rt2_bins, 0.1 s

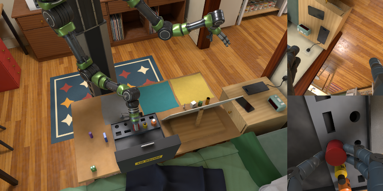R 614 -147 63, -1 2 -100, -86 50 2, 31, tips 0 -25 145, 12 23 146, -12 24 147. L 532 685 224, 33 34 -88, -94 6 -33, 126, tips 0 75 145, 12 -74 147, -12 -74 147. Base. Camera 1204 -511 1198, -51 38 -77, 63 78 -4

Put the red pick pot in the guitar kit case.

0 128 128 126 128 128 128 222 128 128 128 128 128 128 128 128 128 128 128 128 128 128 128 0 128 128 128 128 128 128 128 128 128 128 128 128
